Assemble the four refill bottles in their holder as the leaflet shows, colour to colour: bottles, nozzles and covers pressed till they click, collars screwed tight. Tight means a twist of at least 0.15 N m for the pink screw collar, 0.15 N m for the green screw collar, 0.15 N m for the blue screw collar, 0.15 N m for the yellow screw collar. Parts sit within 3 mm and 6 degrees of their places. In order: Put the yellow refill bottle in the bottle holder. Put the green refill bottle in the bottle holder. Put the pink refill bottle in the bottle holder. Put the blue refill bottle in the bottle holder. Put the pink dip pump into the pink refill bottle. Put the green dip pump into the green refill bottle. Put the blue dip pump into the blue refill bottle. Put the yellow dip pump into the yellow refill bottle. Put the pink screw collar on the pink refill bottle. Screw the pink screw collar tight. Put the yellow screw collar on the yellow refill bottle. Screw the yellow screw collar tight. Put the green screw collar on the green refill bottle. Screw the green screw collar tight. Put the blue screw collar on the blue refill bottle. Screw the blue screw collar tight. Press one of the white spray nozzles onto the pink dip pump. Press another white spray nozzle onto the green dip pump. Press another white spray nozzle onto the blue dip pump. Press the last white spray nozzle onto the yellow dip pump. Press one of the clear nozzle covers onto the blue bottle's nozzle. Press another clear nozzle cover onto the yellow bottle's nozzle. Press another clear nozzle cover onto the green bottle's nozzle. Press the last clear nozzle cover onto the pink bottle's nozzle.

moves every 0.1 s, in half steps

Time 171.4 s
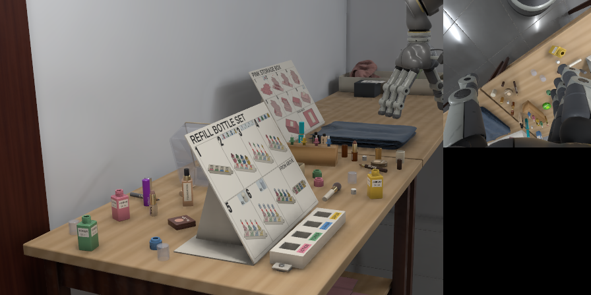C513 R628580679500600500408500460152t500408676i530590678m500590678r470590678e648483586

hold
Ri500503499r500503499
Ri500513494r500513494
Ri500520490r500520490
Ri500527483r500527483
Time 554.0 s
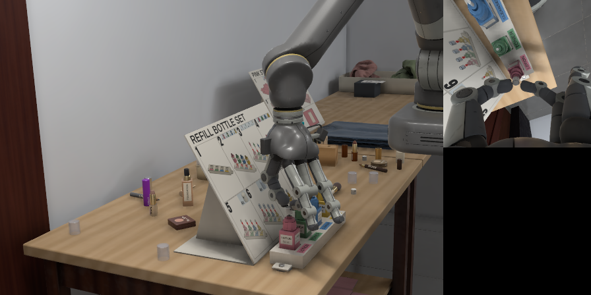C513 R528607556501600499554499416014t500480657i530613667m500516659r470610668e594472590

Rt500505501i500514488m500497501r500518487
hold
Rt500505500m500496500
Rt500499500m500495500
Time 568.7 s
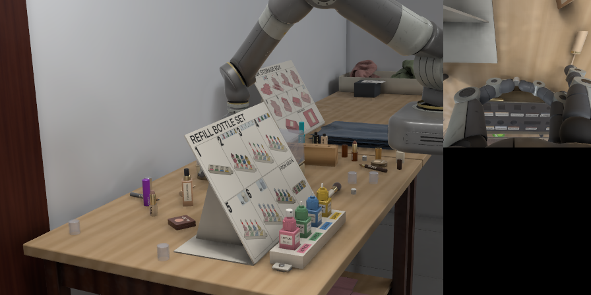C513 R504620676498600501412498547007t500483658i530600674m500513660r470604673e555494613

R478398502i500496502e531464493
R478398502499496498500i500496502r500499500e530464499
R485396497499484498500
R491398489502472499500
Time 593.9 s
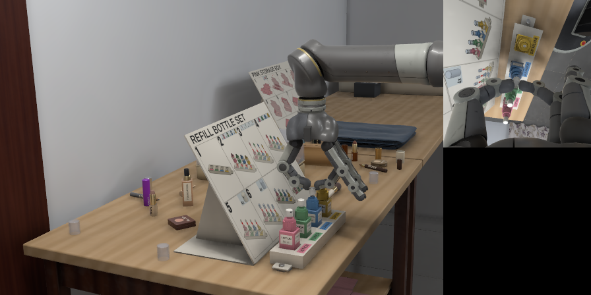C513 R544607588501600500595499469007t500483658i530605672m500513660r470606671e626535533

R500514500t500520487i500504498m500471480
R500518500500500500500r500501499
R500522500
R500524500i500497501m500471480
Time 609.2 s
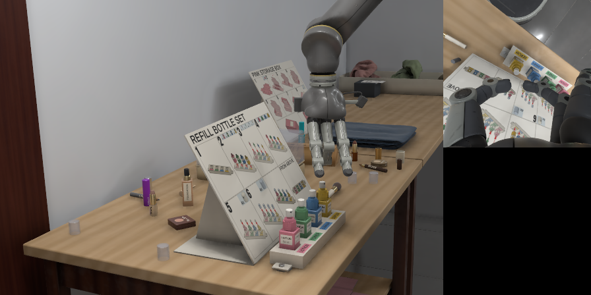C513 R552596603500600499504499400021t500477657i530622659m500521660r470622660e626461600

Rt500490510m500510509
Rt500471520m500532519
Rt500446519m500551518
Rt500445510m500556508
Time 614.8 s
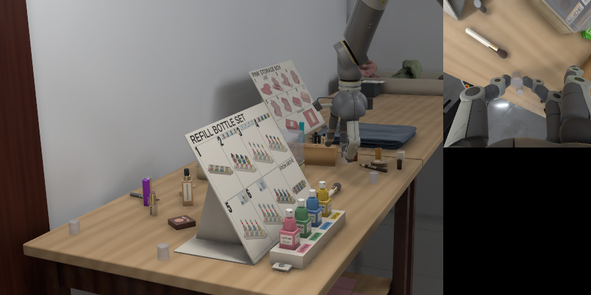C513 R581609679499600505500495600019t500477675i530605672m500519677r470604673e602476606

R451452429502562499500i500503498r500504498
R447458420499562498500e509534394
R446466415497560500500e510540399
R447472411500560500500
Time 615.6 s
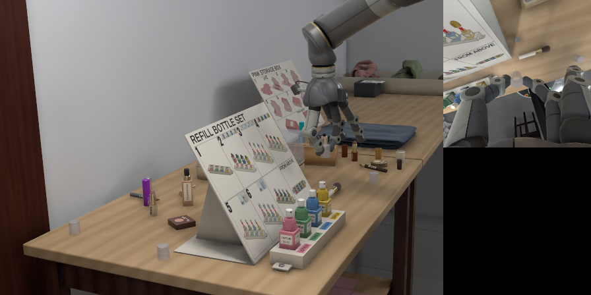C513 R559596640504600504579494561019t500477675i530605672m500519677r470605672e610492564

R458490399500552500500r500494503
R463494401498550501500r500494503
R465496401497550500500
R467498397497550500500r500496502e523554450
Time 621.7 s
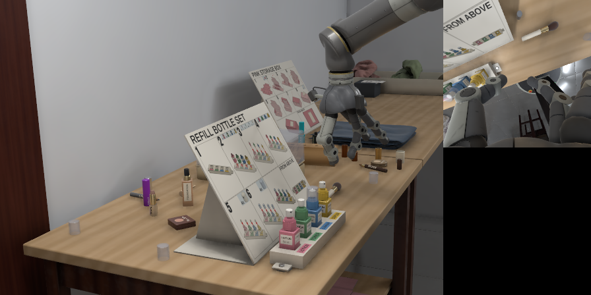C513 R570599632504600503576495564041t500467676i530625657m500531678r470624657e621494554

R551510587502458499500e475458554
R551512587502458499500e473456564
R551514587500456500500e473456571
R551516587501456502500e474456581
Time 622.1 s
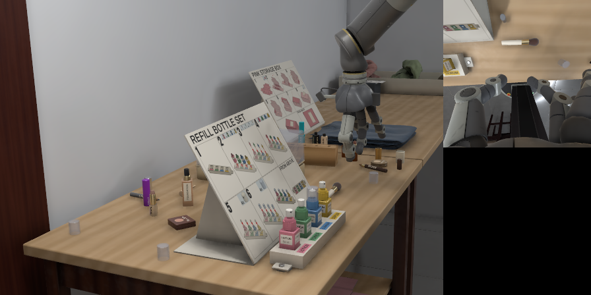C513 R582602651502600504550496586041t500467676i530625657m500531678r470624657e615483569

R553518589503458500500
R551520587503458500500
R549522584502456499500
R545526580502458499500e464494582
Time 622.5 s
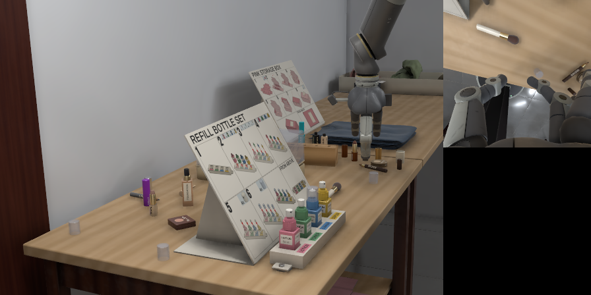C513 R592606668501600505522495597041t500467676i530625657m500531678r470624657e610474591

R544530575503458500500e456512570
R539538566503458500500e464508579
R534544557500460500500
R526544541500468500500
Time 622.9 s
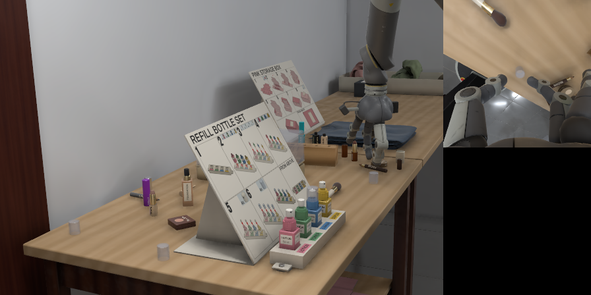C513 R601616684499600504487496599041t500467676i530625657m500531678r470624657e602475610

R512536521503478500500
R504520505503488500500
R500508500
hold
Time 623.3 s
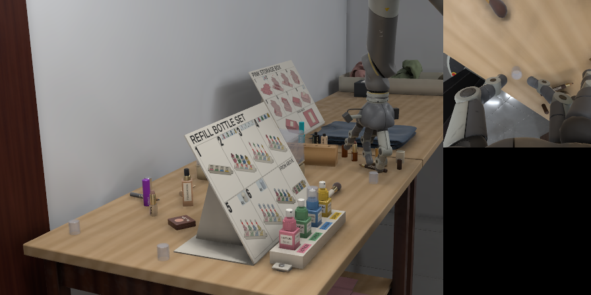C513 R602620686499600505479495598041t500467676i530625657m500531678r470624657e600476617

R500500500500500500500
hold
R500508500
R500520500t500501500m500499500
R498528501t500503499i500499501m500496499
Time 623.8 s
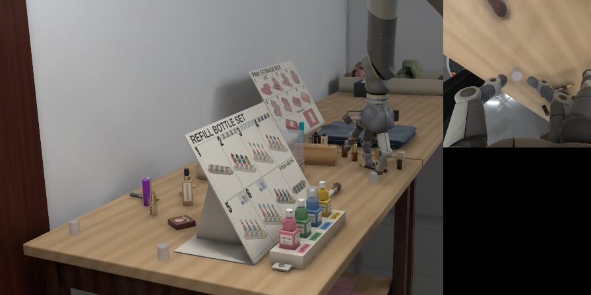C513 R602622686499600505479495598041t500467676i530625657m500531678r470624657e599477619

R501530502t500501500i500501500m500500501
R501524502t500504500m500496500
R500516500
R499508498t500504500m500495500
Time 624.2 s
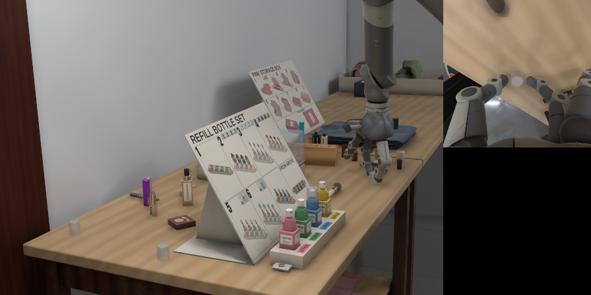C513 R602627686499600505479495598034t500470676i530624658m500528678r470624657e595481622

R500504500t500504500m500496500
Rt500504500i500501499m500496500
Rt500504500m500495500
Rt500504500
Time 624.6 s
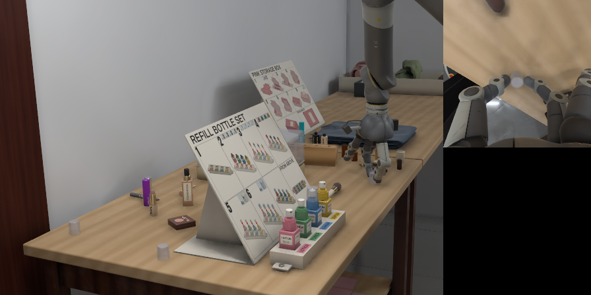C513 R602628686499600505479495598025t500475675i530623659m500523678r470624657e595481622

Rt500504500m500496500
Rt500504499i500501499m500492498r500499501
R499484498500504500500t500511496i500498502m500481492r500494505
R497462497500512500500t500519492i500494505m500470486r500493506
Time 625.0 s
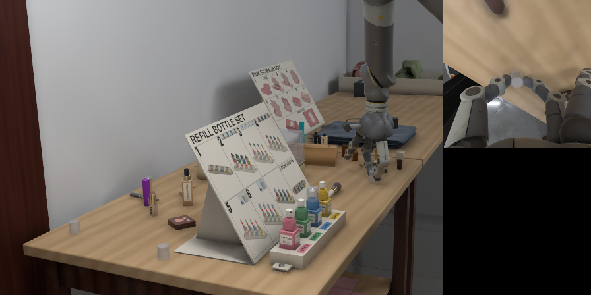C513 R602625686499600505482495598020t500477676i530621661m500520677r470621660e596480621

R484444490500530500500t500519492i500492507r500492506e516488438
R468434480500550500500t500520492i500491506m500470487r500492506e510500409
R450436468500560500500i500493505m500470486r500492506e506512397
R440444459499564498500i500493504r500492505e502526395
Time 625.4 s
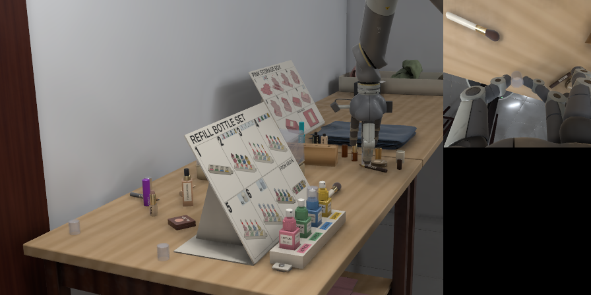C513 R594611680501600505520495598019t500477675i530611668m500520677r470612667e599479604

R431452451499566498500i500492505r500492505e498540398
R430460444500564500500i500493504r500492505e498546403
R431468438500562500500i500493504r500492505
R432472434500560500500r500492504
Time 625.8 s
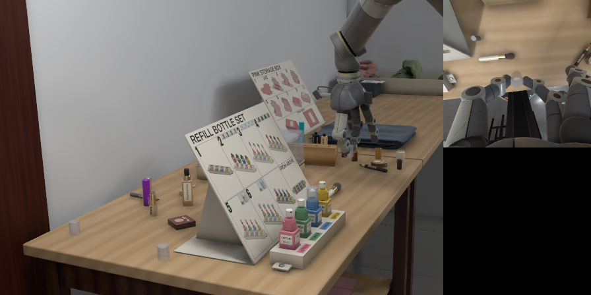C513 R579603668503600505564494576019t500477675i530602673m500520677r470602673e599488581

R434476430498560501500i500495502r500495502
R439480426498558501500
R444484422497556500500i500497501r500496501
R448486418497554500500i500497501
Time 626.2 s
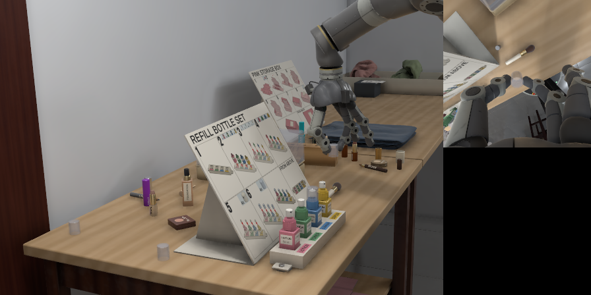C513 R566598651505600503591494541019t500477675i530597675m500520677r470596676e603499565

R451488416498552501500
R459490412498550501500e524554441
R465492410498548501500e528552446
R468496407497548500500
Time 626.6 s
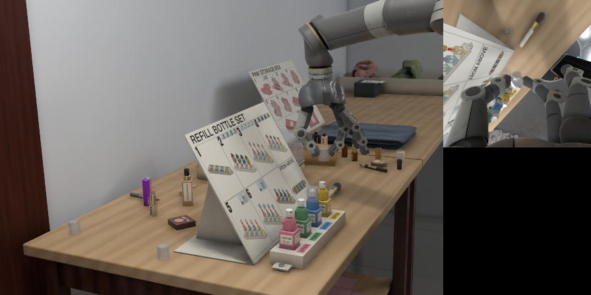C513 R557596631505600501600495503019t500477675i530595676m500520677r470594676e609510552

R475498407497546500500
R479502406500544500500
R485506409500544500500
R489510418497542500500
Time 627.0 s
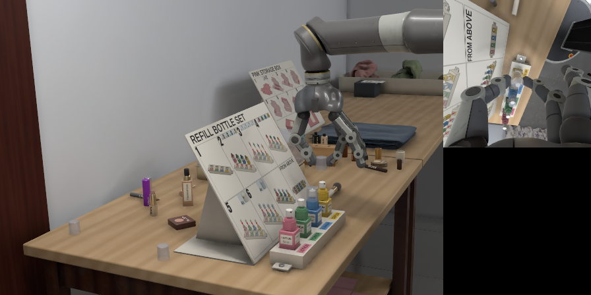C513 R553596610505600500595495468019t500477675i530595676m500520677r470594676e617521541

R493512438497534500500
R496514464498524501500
R500510484498514501500
R499504496
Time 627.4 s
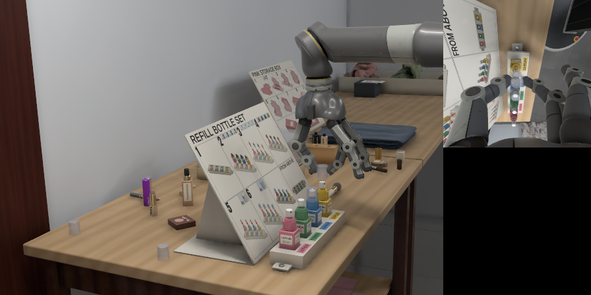C513 R552599603504600498588495453019t500477675i530595676m500520677r470594676e621528537

hold
hold
hold
R501502502t500528487m500458477r500501500
R503504500t500531485m500455474
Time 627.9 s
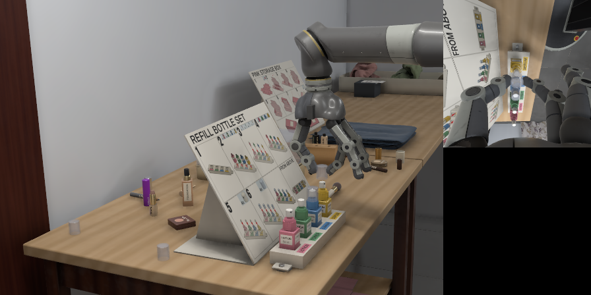C513 R552599603504600498588495454019t500478675i530595676m500519677r470594676e621528537

R503506500t500531484m500454473
R500508500
R500510500
R501512502
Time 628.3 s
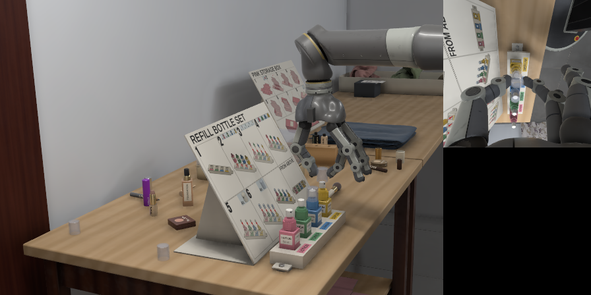C513 R552601603504600498588495454018t500478675i530595676m500520677r470595676e621529537

R501512502
R500510500
R500510500
R500510500
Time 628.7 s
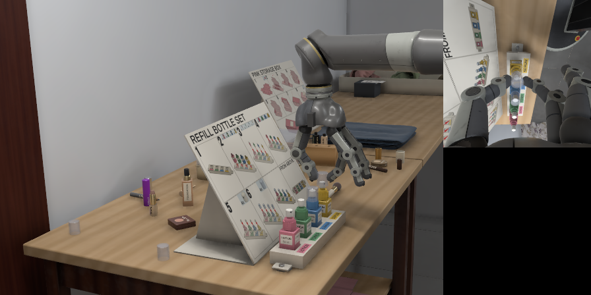C513 R552603603504600498588495454018t500478675i530595676m500520677r470595676e621531537

R500510500
R500512500
R501512502
R501510502
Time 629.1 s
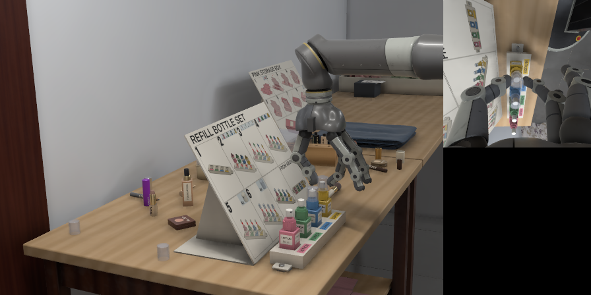C513 R552606603504600498588495454018t500478675i530595676m500520677r470595676e620533536

R500510500
R500512500
R500514500
R500518500
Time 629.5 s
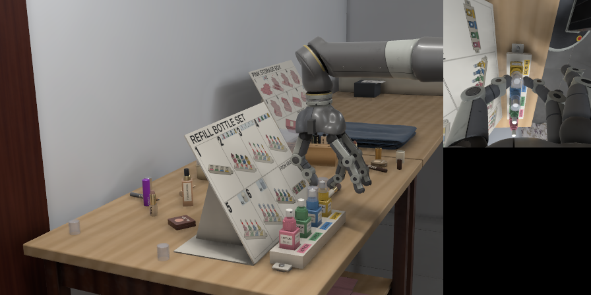C513 R552607603504600498588495454018t500479674i530595676m500520677r470595676e620533536

R500522500
R500526500
R500528500
hold
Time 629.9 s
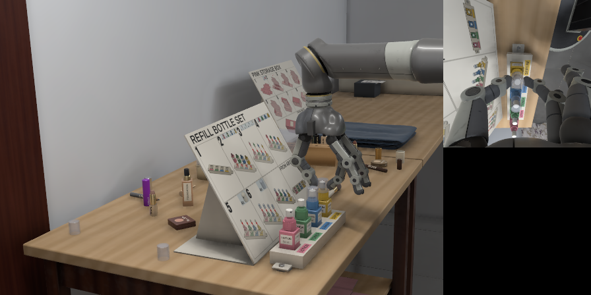C513 R552608603504600498588496454018t500480673i530595676m500521677r470595676e620534536

hold
hold
R502512499t500516494m500471488
R502502499t500502500m500497500
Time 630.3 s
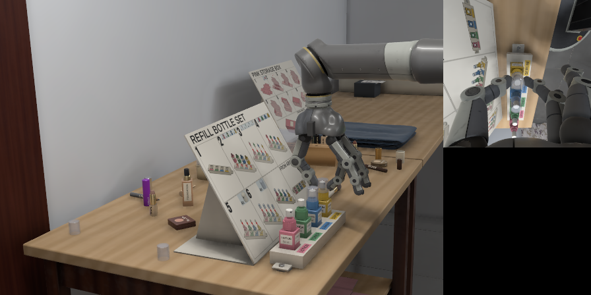C513 R552608603504600498588495454019t500479673i530595676m500521677r470595676e620534537

R502502499t500499500m500501500
Rt500498500m500502500
Rt500497499m500503499
Rt500493500i500507497m500507500r500507497
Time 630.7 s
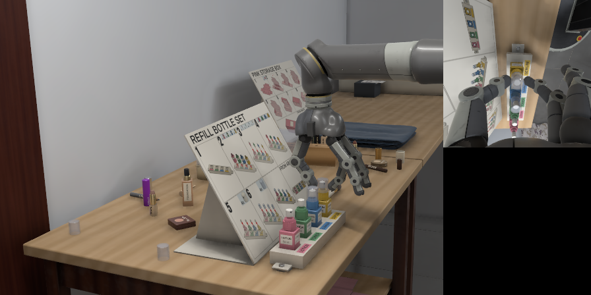C513 R552608603504600498588495454026t500476674i530595676m500524677r470595676e620534536

Rt500490501i500518490m500507500r500518490
Rt500492502i500520488r500520488
R501496502t500494502i500518488m500504501r500518488
R501478502t500488501i500512491m500511500r500513490
